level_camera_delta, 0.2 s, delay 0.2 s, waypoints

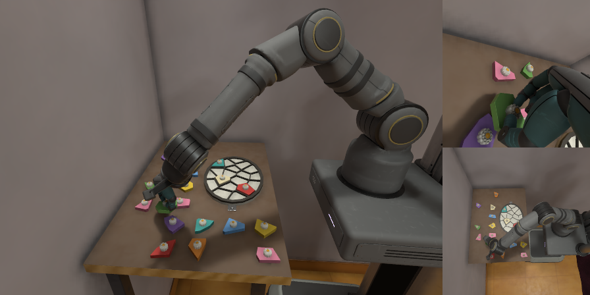R -140 388 435, -1 100 -1, -60 0 80, 6, tips 14 25 90, 15 51 92, 6 37 58. Base. Camera 1289, -1 47 88, 100 1 0

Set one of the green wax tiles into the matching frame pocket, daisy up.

R559500545500524499497t500501499i500497499m500500501 B500500501
